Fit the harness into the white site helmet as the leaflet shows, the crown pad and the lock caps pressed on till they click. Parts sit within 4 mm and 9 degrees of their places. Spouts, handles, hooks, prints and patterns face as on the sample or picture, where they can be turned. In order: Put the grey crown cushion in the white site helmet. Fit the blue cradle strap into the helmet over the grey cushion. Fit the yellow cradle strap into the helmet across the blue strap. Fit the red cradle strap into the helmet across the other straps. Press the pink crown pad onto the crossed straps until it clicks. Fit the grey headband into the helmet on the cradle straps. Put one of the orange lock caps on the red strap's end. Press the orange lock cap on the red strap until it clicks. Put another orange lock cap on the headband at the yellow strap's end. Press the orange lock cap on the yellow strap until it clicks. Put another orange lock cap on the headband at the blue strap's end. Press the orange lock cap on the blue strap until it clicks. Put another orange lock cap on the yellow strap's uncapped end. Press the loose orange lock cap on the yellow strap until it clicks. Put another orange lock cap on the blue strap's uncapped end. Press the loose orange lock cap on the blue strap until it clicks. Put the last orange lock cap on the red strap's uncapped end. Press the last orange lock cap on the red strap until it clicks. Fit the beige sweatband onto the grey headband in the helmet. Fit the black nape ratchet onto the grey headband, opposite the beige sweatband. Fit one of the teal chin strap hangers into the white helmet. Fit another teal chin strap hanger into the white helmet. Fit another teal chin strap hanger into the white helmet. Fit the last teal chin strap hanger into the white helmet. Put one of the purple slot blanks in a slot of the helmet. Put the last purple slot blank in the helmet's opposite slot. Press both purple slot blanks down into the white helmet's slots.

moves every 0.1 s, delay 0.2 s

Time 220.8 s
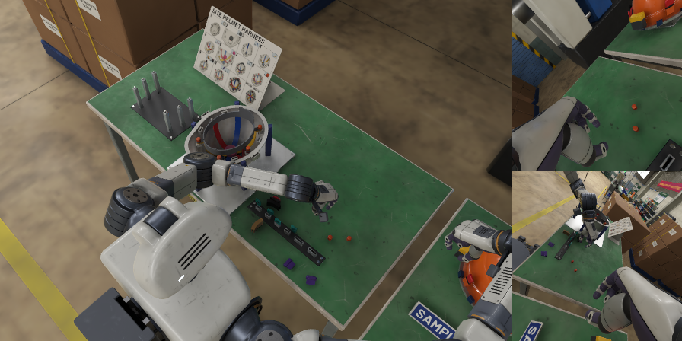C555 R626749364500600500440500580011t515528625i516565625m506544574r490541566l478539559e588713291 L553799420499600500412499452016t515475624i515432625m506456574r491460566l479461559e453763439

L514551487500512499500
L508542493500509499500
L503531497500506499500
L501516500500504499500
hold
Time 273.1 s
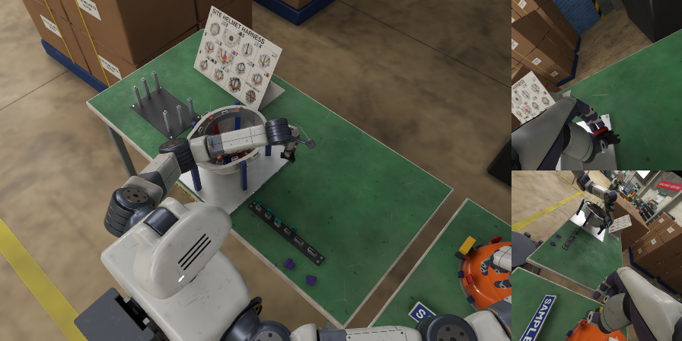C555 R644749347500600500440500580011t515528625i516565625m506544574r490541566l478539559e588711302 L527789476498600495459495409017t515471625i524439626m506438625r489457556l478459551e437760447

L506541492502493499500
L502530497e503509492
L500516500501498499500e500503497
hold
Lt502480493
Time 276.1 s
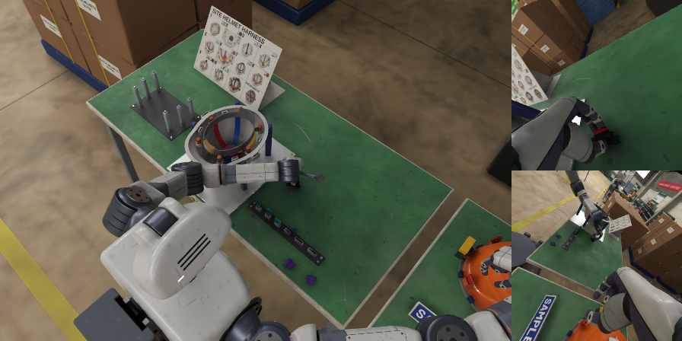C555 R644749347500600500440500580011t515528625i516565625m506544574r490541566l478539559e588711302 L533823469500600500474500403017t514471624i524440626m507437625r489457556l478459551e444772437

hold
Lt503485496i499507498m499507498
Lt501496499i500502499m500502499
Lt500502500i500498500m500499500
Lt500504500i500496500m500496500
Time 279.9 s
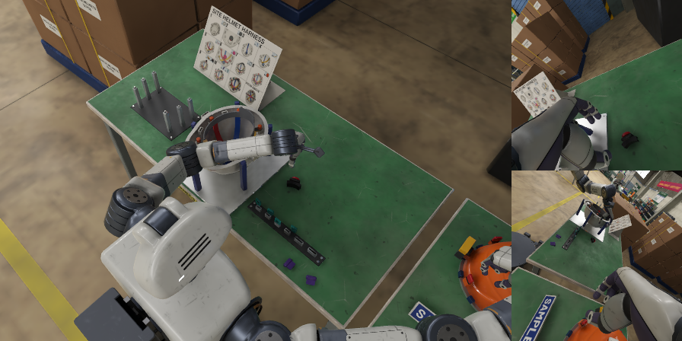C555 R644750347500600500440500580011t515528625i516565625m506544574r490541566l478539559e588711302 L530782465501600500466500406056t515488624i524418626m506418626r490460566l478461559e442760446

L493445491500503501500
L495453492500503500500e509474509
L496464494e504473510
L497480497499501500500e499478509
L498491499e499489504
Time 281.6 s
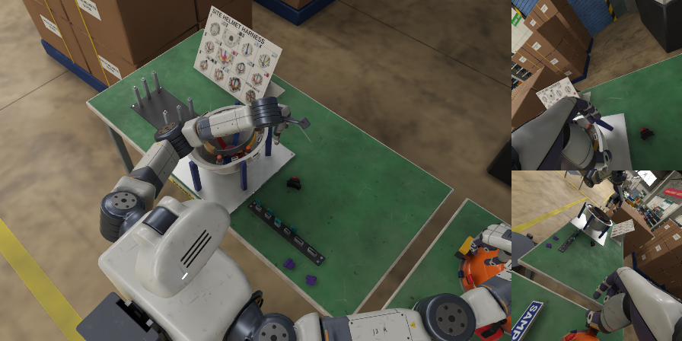C555 R641750366499600500433500574011t515528625i516565625m506544574r490541566l478539559e590711315 L513749466501600500470500405056t515488624i524418626m506418626r490460566l478461559e433743452

B500500537
B500500518
hold
hold
hold
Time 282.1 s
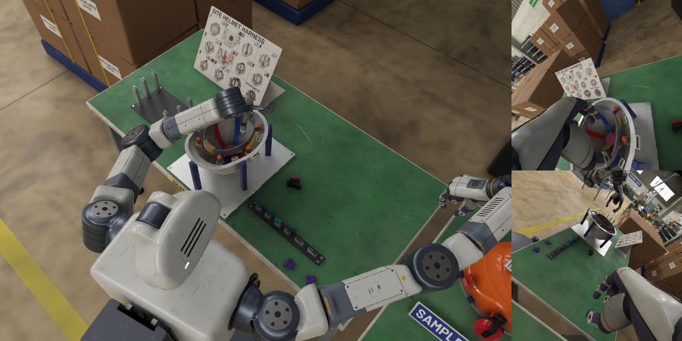C555 R631749397500600499422500562011t515528625i516565625m506544574r490541566l478539559e589711338 L489749475501600499485500401056t515488624i524418626m506418626r490460566l478461559e413743447

hold
hold
hold
hold
hold
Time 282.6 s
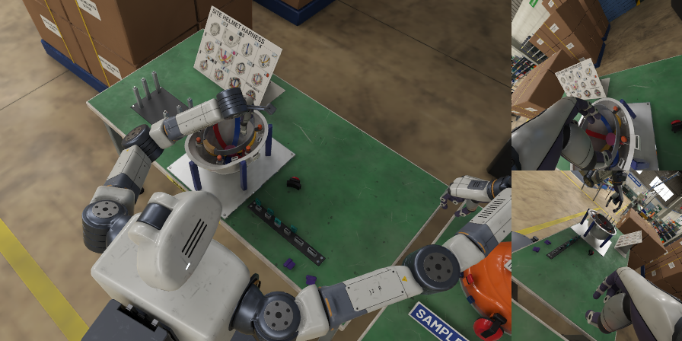C555 R632749396500600500422500562011t515528625i516565625m506544574r490541566l478539559e589711337 L489749474501600500485500401056t515488624i524418626m506418626r490460566l478461559e413743448

L508508499500501500500t500495500i500505500m500505500e500497501
L516518498500502500500e503497501
L526530496500503500500t500499500i500501500m500501500e510504498
L533537495500503500500t500493499i499503499m500503499e518512494
L538542494500504500500t500498500i500502500m500502500e522516491
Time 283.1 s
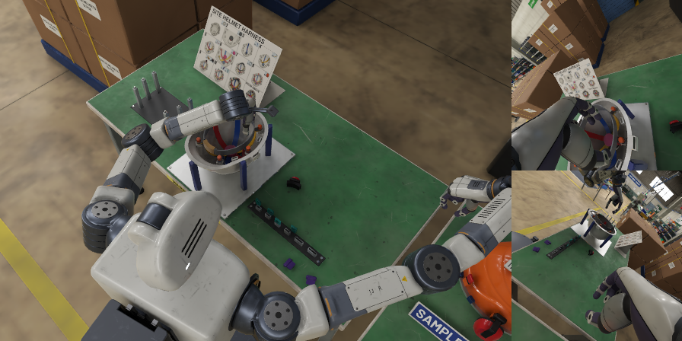C555 R632749396500600500422500562011t515528625i516565625m506544574r490541566l478539559e589711338 L492752474501600500484500401049t515485624i524421626m506421626r490460566l478461559e414742448

L539543495500504500500t500494499i499505499m500504499e524516490
L538542495500504500500t500502500i500501500m501500500e524515489
L537542494501503500500i500499500m500499500e524515488
L536544494501504499500e524515487
L535545495501504499500i500499500e523515486
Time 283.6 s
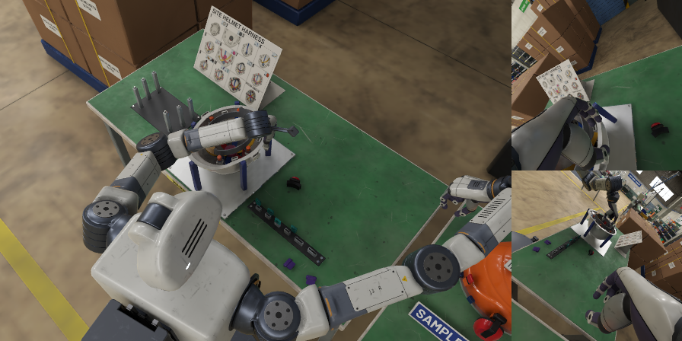C555 R632750396500600500422500562011t515528625i516565625m506544574r490541566l478539559e589711338 L507770472500600499478499402041t515481624i523425625m506424625r490460566l478461559e424749444

L532547496500504500500e522514485
L530548496500504500500e522514484
L526550496500504500500e519515484
L522551496501504499500e517515484
L516552497501503499500
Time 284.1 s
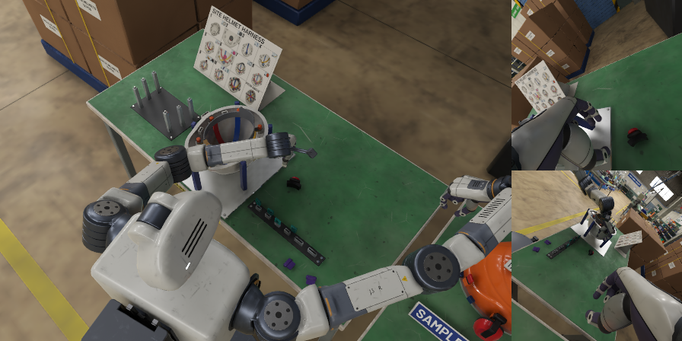C555 R632749396500600500422500562011t515528625i516565625m506544574r490541566l478539559e589711337 L524791470500600500472499404045t515483624i524423625m506423625r490460566l478461559e436755438

L511549499500503499500
L506541499500503500500
L503528500
L501516500
hold
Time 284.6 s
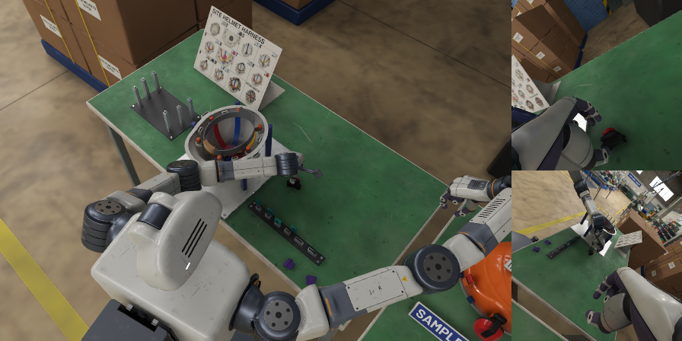C555 R632749396500600500422500562011t515528625i516565625m506544574r490541566l478539559e589711338 L533817469500600500466500406045t515483624i524423625m506423625r490460566l478461559e443762430

hold
hold
L499505500t500495500i500505500m500505500
L499511499500501500500
L499514499m500505500
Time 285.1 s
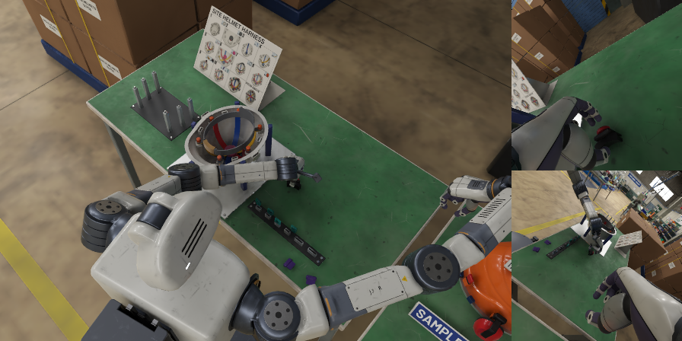C555 R632749396500600500422500562011t515528625i516565625m506544574r490541566l478539559e589711338 L534821469500600500465500406045t515483624i524424625m506423625r490460566l478461559e443763429

L500511500t500497500i500504500m500505500
L500507500t500497500i500504500m500505500
Li500504500m500505500
Lt500497500i500504500m500505500
Lt500497500i500504500m500505500
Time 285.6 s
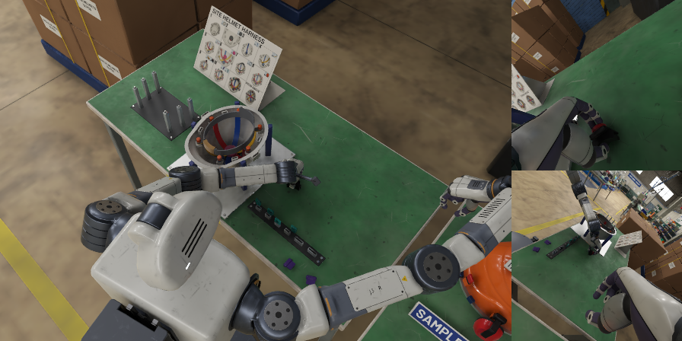C555 R632749396500600500422500562011t515528625i516565625m506544574r490541566l478539559e589711338 L533826469500600500465500406030t515477624i524431625m506432625r490460566l478461559e444765427

Lt500501500i500505500m501500500
Lt500496499i500502499m500502499
Lt501485496i499505498m500506497r500500498l501500498
Lt502475493i499508497m499511496r500500497
Lt503475493i498511497m499512496l501500497
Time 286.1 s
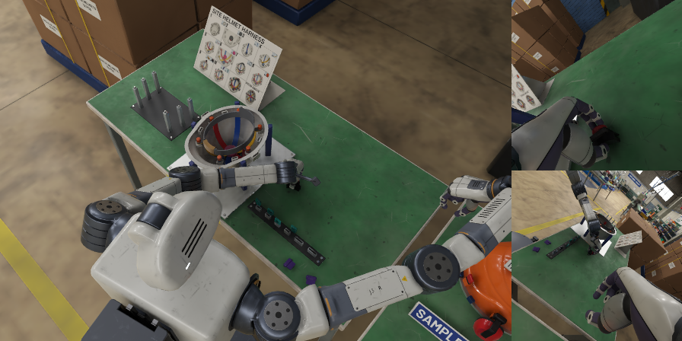C555 R632749396500600500422500562011t515528625i516565625m506544574r490541566l478539559e589711338 L533826469500600500465500406028t515478624i524435625m506434625r490460566l478461559e444765427

Lt502476493m499512495r500500497
Li498512497m500513495r500500497l501500498
Ll500500498
Lr500500497l500500498
hold
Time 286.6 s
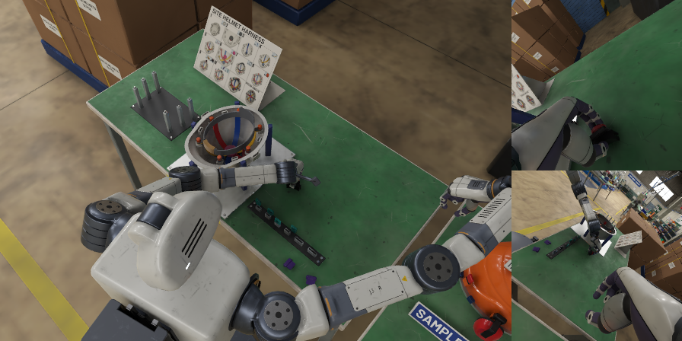C555 R632749396500600500422500562011t515528625i516565625m506544574r490541566l478539559e589711338 L533826469500600500465500406024t515474624i523435625m506435625r490460561l479461555e444765427

Lm499512495r500499497l500499498
hold
L500498500
L500488500500501500500r500499499l500499499
L500475501500502500500e494491511
L498460503500504500500e490485517
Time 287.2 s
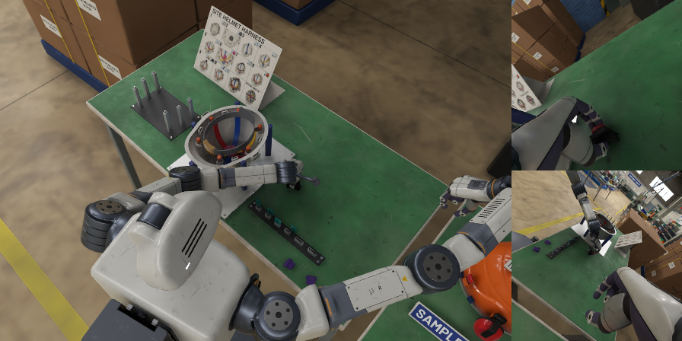C555 R632749396500600500422500562011t515528625i516565625m506544574r490541566l478539559e589711338 L533826469500600500465500406024t515475624i523435625m506435625r490459557l478460552e443765427

L495451505500506500500r500499499l500499499
L491445509500507500500
L488445513500507500500
L484446519500507500500
L481449522499507500500
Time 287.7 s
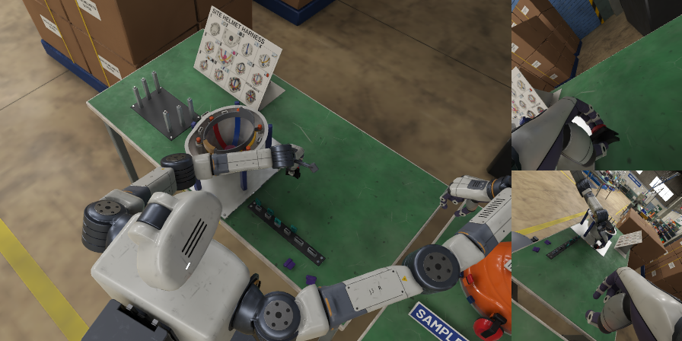C555 R632749396500600500422500562011t515528625i516565625m506544574r490541566l478539559e589711338 L532808470500600500458500409024t515475624i523435625m506435625r490458556l478458551e438759434

L477453526499507500500e477477519
L475456529500507500500e476476518
L473459532500507500500
L471462533500508500500
L469465534500508500500
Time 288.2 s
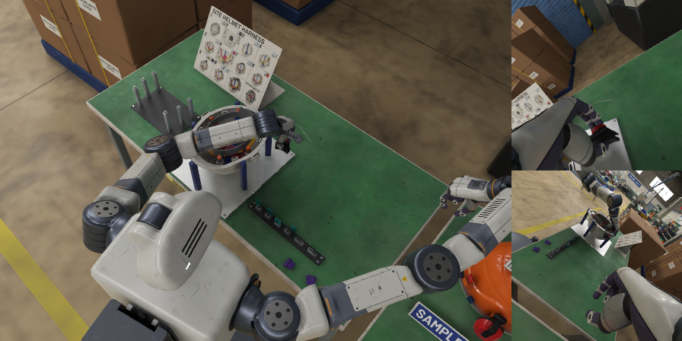C555 R632749396500600500422500562011t515528625i516565625m506544574r490541566l478539559e589711338 L521781483500600500447501415024t515475624i523435625m506435625r490458556l478458551e428749443

L468468536500507500500
L467470538500507500500
L466473539500507500500
L467480537500506500500
L470488533500506500500
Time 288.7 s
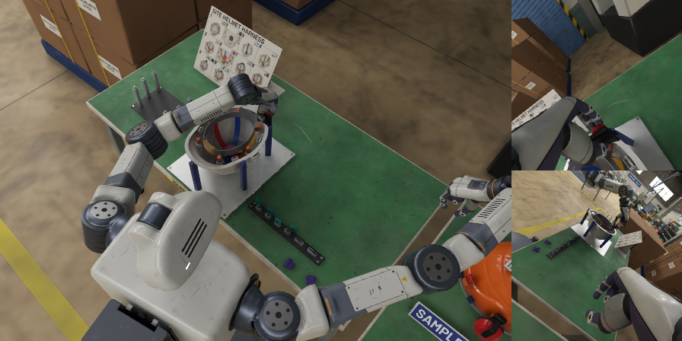C555 R632749396500600500422500562011t515528625i516565625m506544574r490541566l478539559e589711338 L505765500500600500436500423024t515475624i523435625m506435625r490458556l478458551e417740448

L477501526500505500500t501476492i499511496r499499499
L484512519500504500500
L492520510
L497520504500502500500e496505499
L499514501
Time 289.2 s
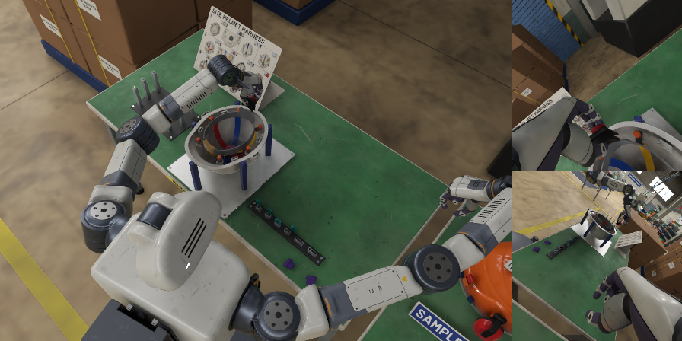C555 R632749396500600500422500562011t515528625i516565625m506544574r490541566l478539559e589711338 L493763512500600500430500428024t515474624i523435625m506435625r490457556l478458551e411736450

hold
hold
hold
L501501499
L501503499501501500500
L502505499501502501500
